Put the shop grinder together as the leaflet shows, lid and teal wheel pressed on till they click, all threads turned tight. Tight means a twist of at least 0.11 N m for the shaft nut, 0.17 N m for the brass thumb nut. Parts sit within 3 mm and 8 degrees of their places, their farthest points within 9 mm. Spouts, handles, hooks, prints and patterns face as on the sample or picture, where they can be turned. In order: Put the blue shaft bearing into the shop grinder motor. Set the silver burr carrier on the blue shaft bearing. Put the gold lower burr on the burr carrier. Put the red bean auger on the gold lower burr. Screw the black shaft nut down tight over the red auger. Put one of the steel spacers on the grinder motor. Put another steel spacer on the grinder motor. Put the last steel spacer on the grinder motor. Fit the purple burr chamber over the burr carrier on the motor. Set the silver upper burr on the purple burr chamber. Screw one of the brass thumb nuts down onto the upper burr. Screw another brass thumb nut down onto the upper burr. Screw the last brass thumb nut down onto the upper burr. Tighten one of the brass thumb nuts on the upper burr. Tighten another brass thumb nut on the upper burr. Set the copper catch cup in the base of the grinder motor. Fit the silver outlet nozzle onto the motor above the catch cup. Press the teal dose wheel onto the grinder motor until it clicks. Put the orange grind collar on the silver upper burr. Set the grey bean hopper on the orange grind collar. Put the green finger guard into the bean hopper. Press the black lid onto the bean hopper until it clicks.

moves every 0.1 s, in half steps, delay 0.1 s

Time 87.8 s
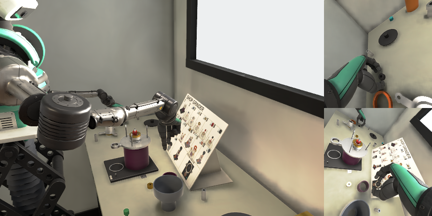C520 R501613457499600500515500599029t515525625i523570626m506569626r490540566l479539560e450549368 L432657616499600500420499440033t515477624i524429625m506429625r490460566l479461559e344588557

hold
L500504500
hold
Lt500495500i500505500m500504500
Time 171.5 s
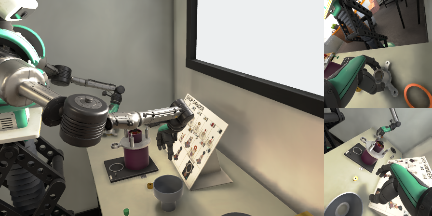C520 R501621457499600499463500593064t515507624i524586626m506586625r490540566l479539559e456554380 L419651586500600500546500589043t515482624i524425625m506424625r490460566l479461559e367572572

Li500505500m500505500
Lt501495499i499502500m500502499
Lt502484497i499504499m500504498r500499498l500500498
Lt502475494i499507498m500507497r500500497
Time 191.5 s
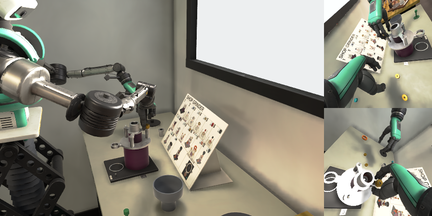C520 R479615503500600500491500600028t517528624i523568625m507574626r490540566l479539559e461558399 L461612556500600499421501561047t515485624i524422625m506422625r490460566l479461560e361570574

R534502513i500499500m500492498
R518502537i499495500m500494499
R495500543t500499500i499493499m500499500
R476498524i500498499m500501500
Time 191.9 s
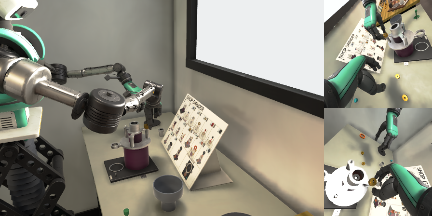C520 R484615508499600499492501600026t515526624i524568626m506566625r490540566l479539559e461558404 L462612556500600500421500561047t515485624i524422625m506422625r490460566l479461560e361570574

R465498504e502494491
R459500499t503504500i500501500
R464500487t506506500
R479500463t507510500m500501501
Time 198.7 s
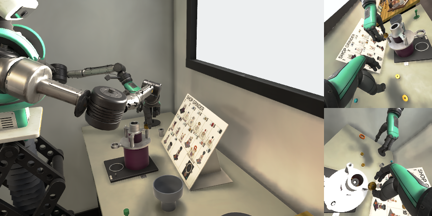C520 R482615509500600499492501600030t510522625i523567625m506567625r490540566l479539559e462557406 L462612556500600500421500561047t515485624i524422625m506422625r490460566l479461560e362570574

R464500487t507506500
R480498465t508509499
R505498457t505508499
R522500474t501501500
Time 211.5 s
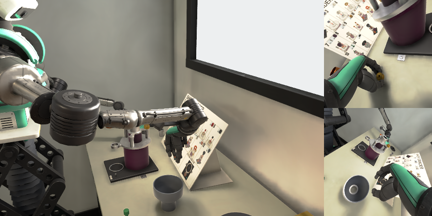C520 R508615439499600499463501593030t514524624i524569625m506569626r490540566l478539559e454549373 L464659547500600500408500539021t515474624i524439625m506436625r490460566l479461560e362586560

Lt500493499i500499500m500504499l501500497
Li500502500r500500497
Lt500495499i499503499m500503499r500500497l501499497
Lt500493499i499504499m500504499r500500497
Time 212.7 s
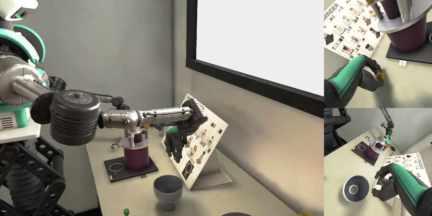C520 R508615439499600499463501593030t514524624i524569625m506569626r490540566l478539559e454549373 L464650544501600500406501535018t516471624i524438625m506438625r490459557l479459552e360585561

L501406440500476500500t501489497m500506498
L502406436499474502500r500499499
L502406436499474502500r500498499
L504404437499474502500
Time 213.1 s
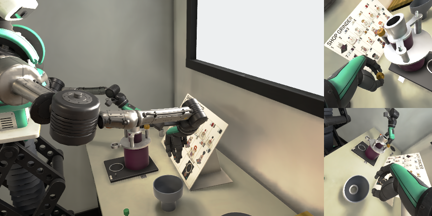C520 R508615439499600499463501593030t514524624i524569625m506569626r490540566l478539559e454549373 L464631532501600500402501518017t516471624i524438625m506438625r490458556l478458551e359586560

L502406439500474500500
L501406438500474500500
L502410436502474501500
L502424436500474503500
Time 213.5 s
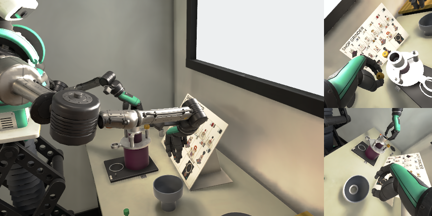C520 R508615439499600499463501593030t514524624i524569625m506569626r490540566l478539559e454549373 L465611519501600500400501499017t516471624i524438625m506438625r490457556l478458551e365589555

L502444433499474502500
L503468426500472500500
L502486418500468500500
L501498413502466501500
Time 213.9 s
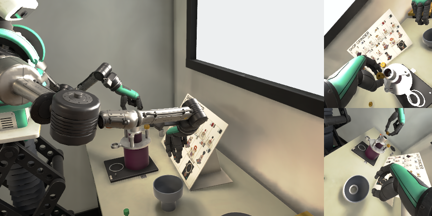C520 R508615439499600499463501593030t514524624i524569625m506569626r490540566l478539559e454549373 L465602505501600500402501479017t516471624i524438625m506438625r490457556l478458551e377591546

L502504418500466500500
L504518434500474500500
L502532454500482500500
L500536476500490500500
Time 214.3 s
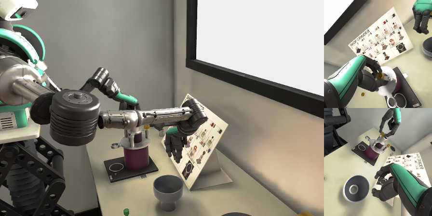C520 R508615439499600499463501593030t514524624i524569625m506569626r490540566l478539559e454549373 L466604490500600500409500459017t516471624i524438625m506438625r490457556l478458551e385593531

L498528490e495502496
L498516499
L500506500500500500500
L500502500
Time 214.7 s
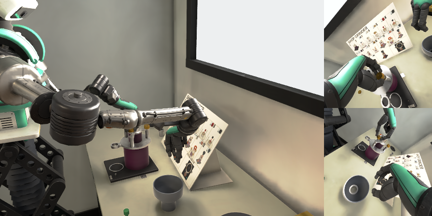C520 R508615439499600499463501593030t514524624i524569625m506569626r490540566l478539559e454549373 L466609488501600500410501456017t516471624i524438625m506438625r490457556l478458551e384594529

hold
hold
L500502500502500501500
L500506500504500501500
L500510500506500500500
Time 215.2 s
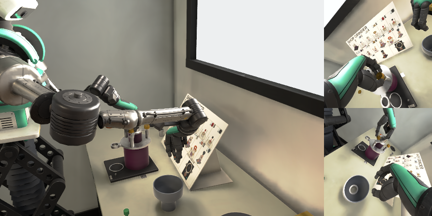C520 R508615439499600499463501593030t514524624i524569625m506569626r490540566l478539559e454549373 L466610488500600501410500456017t516471624i524438625m506438625r490457556l478458551e384594529

L500510500
L500512500
L498512499
L498512499
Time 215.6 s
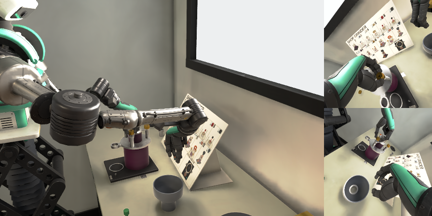C520 R508615439499600499463501593030t514524624i524569625m506569626r490540566l478539559e454549373 L466612488500600503410501456017t516471624i524438625m506438625r490457556l478458551e384594529

L500512500
L500512500
L498508499
L500498500
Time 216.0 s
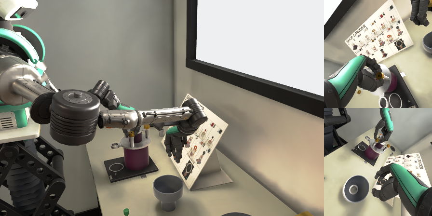C520 R508615439499600499463501593030t514524624i524569625m506569626r490540566l478539559e454549373 L466614488501600503410502456017t516470624i524438625m506438625r490457556l478458551e383595529

L500498500
hold
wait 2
Lt500490497
L498500499500502500500
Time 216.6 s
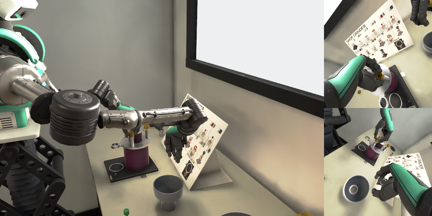C520 R508615439499600499463501593030t514524624i524569625m506569626r490540566l478539559e454549373 L466614488500600503410501456017t516470624i524438625m506438625r490457556l478458551e383595529

L498500499497530500500
L498502499496564502500
L500500500496586502500
L498500499497592500500
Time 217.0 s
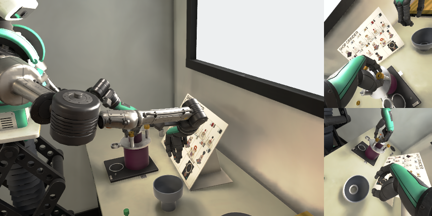C520 R508615439499600499463501593030t514524624i524569625m506569626r490540566l478539559e454549373 L466614488500600501401500483017t515470624i524438625m506438625r490457556l478458551e381594534

L498500499497592500500
L498502499499592502500
L498500499500592500500
L498500499498592499500
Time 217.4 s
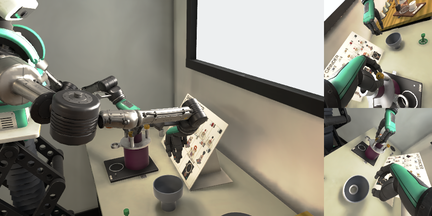C520 R508615439499600499463501593030t514524624i524569625m506569626r490540566l478539559e454549373 L466614488500600501411499546017t515471624i524438625m506438625r490457556l478458551e380589548

L498500499497592500500
L498500499499590502500
L498500499499564502500
hold
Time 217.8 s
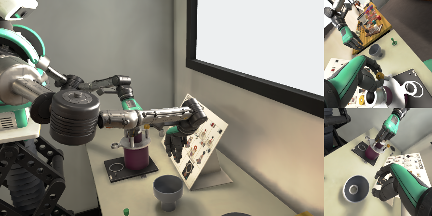C520 R508615439499600499463501593030t514524624i524569625m506569626r490540566l478539559e454549373 L466614488500600501455499589017t515471624i524438625m506438625r490457556l478458551e387581553

L498500499498506499500
hold
hold
Lt500491498i499504499
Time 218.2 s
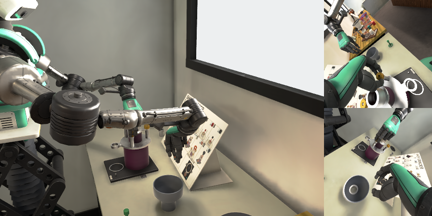C520 R508615439499600499463501593030t514524624i524569625m506569626r490540566l478539559e454549373 L466614487501600500461500592017t515471624i524439625m506439625r490457556l478458551e389580553

L498500499502502501500t500496499i500502500m500502499
L498500499502504501500t500501500i500499500m500499500
L498500499500496500500t500501500i500499500
L499500502500460500500t500501500i500498500m500498500
L499500502500420500500t500502500i500497500m500497500
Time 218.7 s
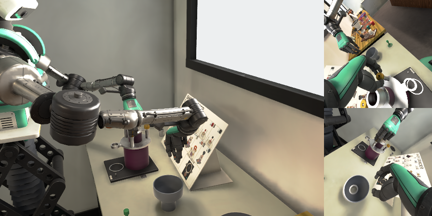C520 R508615439499600499463501593030t514524624i524569625m506569626r490540566l478539559e454549373 L466614487500600500461500592020t515473624i524438625m506438625r490457556l478458551e389580553

L497500500500398500500
L500498497498400499500t500501500
L507498480498434499500
L515498468501472498500t500499500
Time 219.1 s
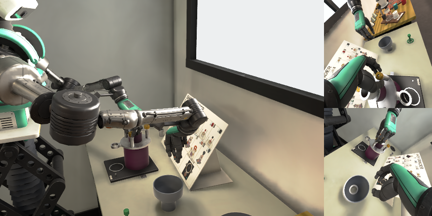C520 R508615439499600499463501593030t514524624i524569625m506569626r490540566l478539559e454549373 L466614487500600500415500553025t515475624i524435625m506434625r490457556l478458551e381586551

L516498485i500499500m500498500r500501502l500501501
L517498514
L517500533
L517500538t496496499r500500501l501500501
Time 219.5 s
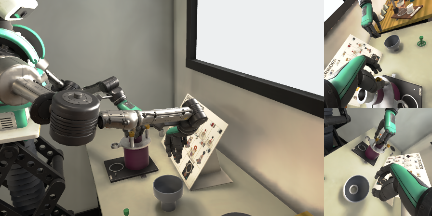C520 R508615439499600499463500593030t514524624i524569625m506569626r490540566l478539559e454549373 L468614484500600500409500542028t519477625i524434625m506433625r490458557l478459552e383587547

L495500540500500500500t492493499l501500501
L469500534t492490498
L462502507r500501501l500500502
L470500482t501500500i500501500r500500502
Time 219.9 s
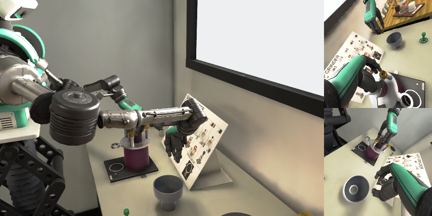C520 R508615439499600499463501593030t514524624i524569625m506569626r490540566l478539559e454549373 L467614491500600500409500542026t514473624i524432625m506433625r490458558l478459553e380586552

L475500465t502502501i500507499r500500502
L482502463i499510499r500500502
L506502463i499509498r500501501l500501501
L533502471i500503499m501508498
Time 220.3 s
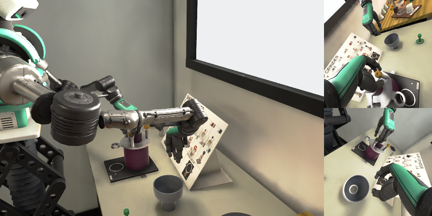C520 R508615439499600499463500593030t514524624i524569625m506569626r490540566l478539559e454549373 L463613487501600500409500541029t515473624i524433625m505426627r490458560l478459554e379588550

L538498496i500499500
L526500519i500497501m500501500r500500502l501501502
L518500534i500497501
L516500540t494498499m500499500r500500502
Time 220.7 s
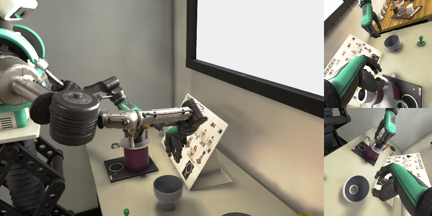C520 R508615439499600499463500593030t514524624i524569625m506569626r490540566l478539559e454549373 L468614484499600500409499542027t520476625i524435625m506434625r490459561l478460556e383587547

L495500540t490495499m500499500l500500501
L469500534t490491498r500501501
L461500506t497495499r500501501l500500501
L472500481t501500500r500500502
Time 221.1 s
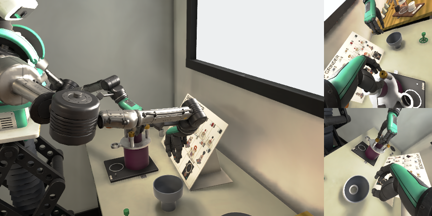C520 R508615439499600499463501593030t514524624i524569625m506569626r490540566l478539559e454549373 L467614491500600500409500542027t513474624i524432626m506433625r490459563l478461557e380586552

L475502465t503501501r500500501
L482500463i499509498
L506500463i499508498
L533500471i500503500m501508499
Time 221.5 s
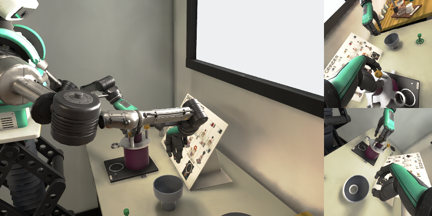C520 R508615439499600499463500593030t514524624i524569625m506569626r490540566l478539559e454549373 L463614487500600500409500541030t515474625i524432625m505426627r490459565l478461558e379588550

L538500496i500499501m501505499
L526500519i500498501m500501500r500500501l500500501
L519500533m500499500
L517500538t494498499i500499500
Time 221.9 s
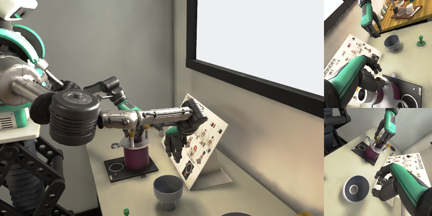C520 R508615439499600499463500593030t514524624i524569625m506569626r490540566l478539559e454549373 L468614484499600500409499542028t520476625i524433625m507433625r490460565l478461558e383587547

L493500539t491494498
L467500532t491490498l501500500
L461500506t498496499
L472500481t501500500
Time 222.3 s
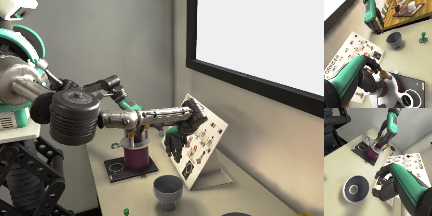C520 R508615439499600499463501593030t514524624i524569625m506569626r490540566l478539559e454549373 L467614491500600500409500542027t513474624i524431626m506432625r490460566l478461559e379587551

L475502465i500507499
L482500463i500509499
L506502463i500508498
L533500471i500502499m500508498
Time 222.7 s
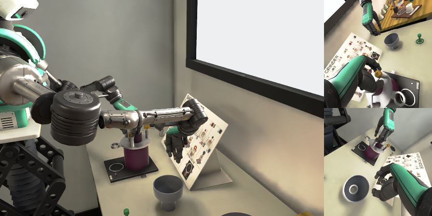C520 R508615439499600499463500593030t514524624i524569625m506569626r490540566l478539559e454549373 L463614487500600500409500541030t514474624i524432626m506426627r490460566l479461559e378588550

L538498496i500499500
L526500519m500501500
L519500533t499499500
L517500538t495497500i500499500m500499500
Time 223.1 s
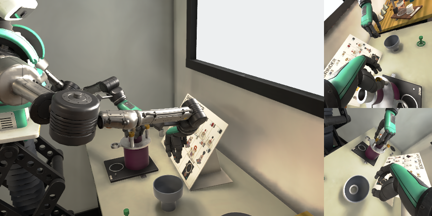C520 R508615439499600499463500593030t514524624i524569625m506569626r490540566l478539559e454549373 L468614484499600500409499542028t519477625i524433625m506433625r490460566l479461559e383587547

L493500539t492494499
L467502532t493490499
L461502506t498495499
L472500481t501499500l500500501
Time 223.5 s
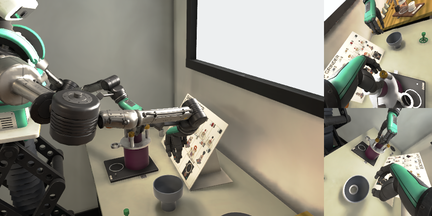C520 R508615439499600499463501593030t514524624i524569625m506569626r490540566l478539559e454549373 L467614492500600500409500542027t513474624i524431625m506432625r490460566l479461559e379587551

L476500464t502501500i499507499
L482500463t502502500i499509499
L506500463i499508499
L533500471i500502500m501508499
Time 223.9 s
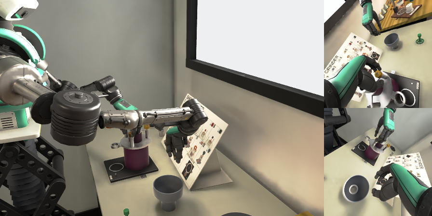C520 R508615439499600499463500593030t514524624i524569625m506569626r490540566l478539559e454549373 L463614487500600500409500541030t515473624i523432625m505426626r490460566l479461560e378588550

L539500494i500499500m501505499
L526500519m500501500
L518500534i500498500m500499500
L514500539t494497500
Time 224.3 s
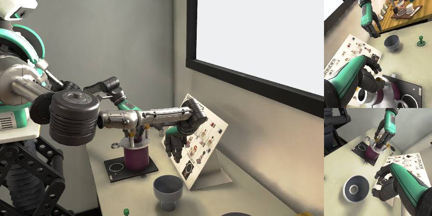C520 R508615439499600499463500593030t514524624i524569625m506569626r490540566l478539559e454549373 L468614484499600500409499542029t520477625i523433625m507433625r490460566l479461560e383588547

L493500539t491493499
L467500529t493490499
L459502505t498496499
L470500480t501500500
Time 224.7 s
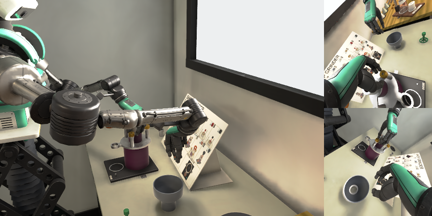C520 R508615439499600499463501593030t514524624i524569625m506569626r490540566l478539559e454549373 L467614492500600500409500542027t513474624i523431625m506432625r490460566l479461560e379587551

L477500465t502502500i500507499
L484500463i500510499
L507500464i500509499
L532500469i500502500m500507498
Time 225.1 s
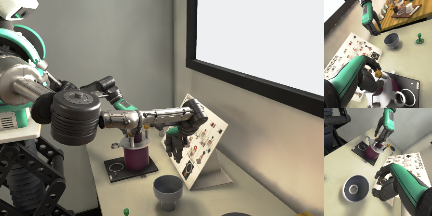C520 R508615439499600499463501593030t514524624i524569625m506569626r490540566l478539559e454549373 L463614487500600500409500541030t514474624i524432625m506426627r490460566l479461560e378588550

L536498494i500499500m500505499
L526500519i500497500m500501500
L520500535
L516500540t495497500m500499500
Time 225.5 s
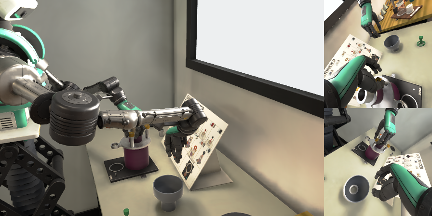C520 R508615439499600499463500593030t514524624i524569625m506569626r490540566l478539559e454549373 L468614484499600500409499542028t519477625i524433625m506433625r490460566l479461560e383588546

L493500539t492493499
L467500529t493490499
L459502505t498496499
L470500480t501500500
